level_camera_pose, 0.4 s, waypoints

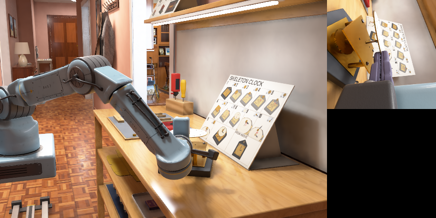R 64 273 973, 20 1 98, -1 -100 1, 0. Base. Camera 387, 0 19 98, 100 0 0
R516568493520501598499400501000 B500500500

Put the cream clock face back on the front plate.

R516569493520500598499400501000
